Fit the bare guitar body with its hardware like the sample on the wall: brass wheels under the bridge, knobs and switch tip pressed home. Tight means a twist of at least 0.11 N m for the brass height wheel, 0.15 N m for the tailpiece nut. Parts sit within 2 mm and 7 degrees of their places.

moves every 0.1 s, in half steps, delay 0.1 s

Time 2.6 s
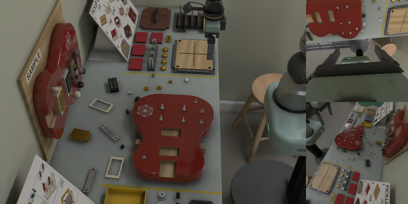C544 R546719541500600500509500600110e635642537

hold
R493504506500494500500
R482512515500486500460
R470530525500476500460
R463552531500470500460
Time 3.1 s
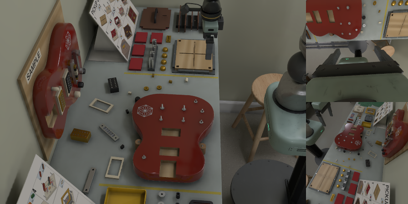C544 R542722544500600500499500600077e630642537

R460564532500468500460
R460566532500466500466
R460566532500466500500
R460566534500466500500
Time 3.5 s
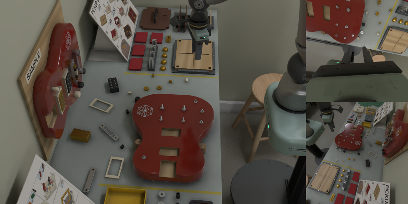C544 R533737551500600500473500596034e615643537

R460568534499466502500
R460568534499466502500
R460566532502466501500
R460566532502468501500
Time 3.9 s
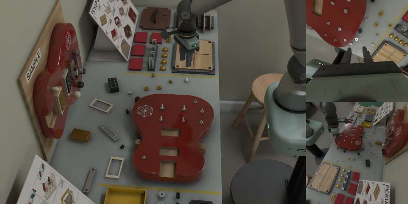C544 R524752559500600500449500586034e600648539

R460566534499468502500
R460566534499466502500
R460566534500466500500
R460566534502466501500
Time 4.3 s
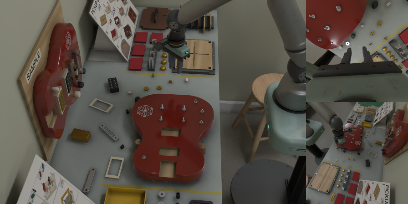C544 R515767567500600500428501570034e585655544

R460568534502466501500
R460566532499466502500
R460566532499468502500
R460566532500468500500
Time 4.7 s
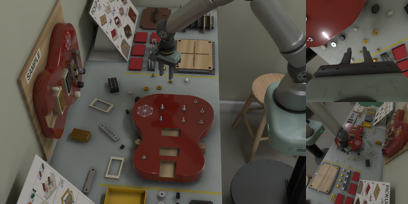C544 R506782574500600500413500549034e572665552

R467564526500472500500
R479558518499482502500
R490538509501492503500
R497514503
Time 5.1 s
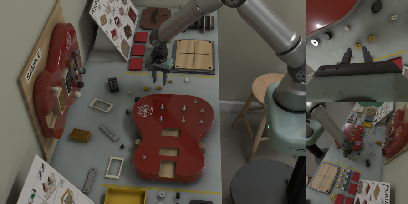C544 R501794578500600500406500535034e564674557

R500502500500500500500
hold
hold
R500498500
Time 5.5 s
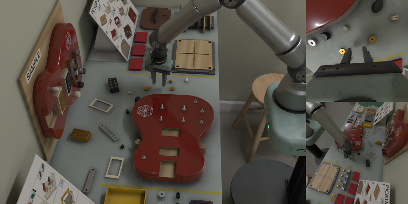C544 R501795578500600500406500535034e564674557

hold
R509492499500494500500
R525480496500486500500
R541480494500478500500
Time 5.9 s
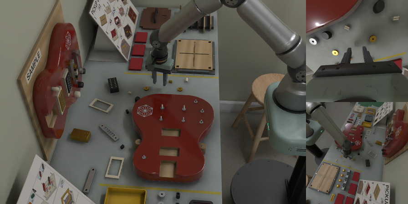C544 R504792578500600500405500530034e566672557

R554490492500472500500
R551506493500474500500
R543520494500480500500
R525520496500486500500
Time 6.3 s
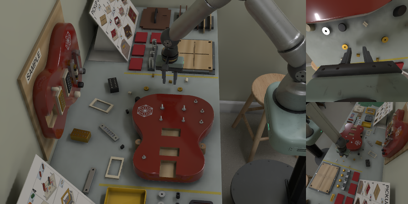C544 R514793577500600500401500512034e572667559

R509508499
hold
hold
R504498499
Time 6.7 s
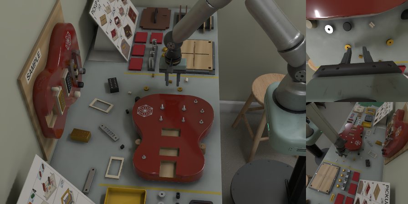C544 R515794576500600500400500509034e572667559

R518488498
R532482495
R536496494
R533516497
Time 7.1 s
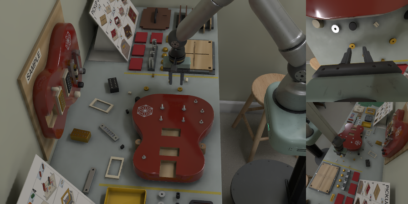C544 R521792575500600500400499509034e576664558

R520516499
hold
hold
hold
R500516500
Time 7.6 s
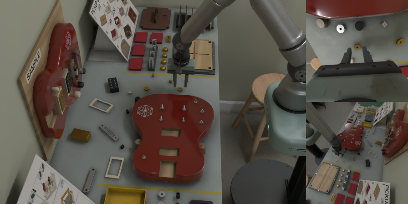C544 R524794575500600500400500509034e576664559

R500532500
R500532500
R500522500
R500510500
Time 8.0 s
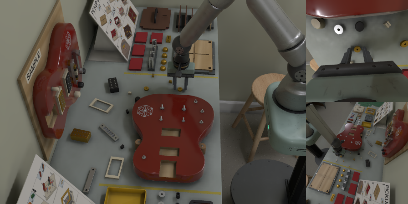C544 R524800575500600500400500509034e572667560

hold
R500500500
R500500500500500500466
hold
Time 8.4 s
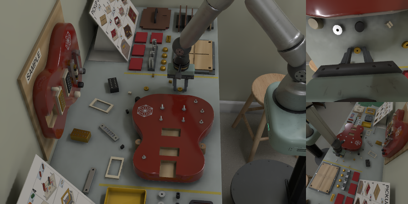C544 R524801575500600500400500509030e572667560

hold
hold
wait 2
R499474497500498500500e511486487
R499448491500492500500
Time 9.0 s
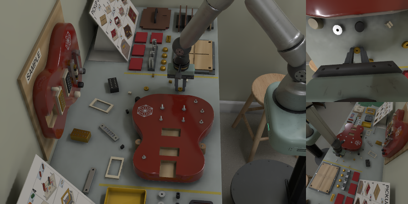C544 R524799575500600500400500509020e573666559

R500434472500476500500
R499434455501460498500
R501444434501442498500
R502458420498428499500
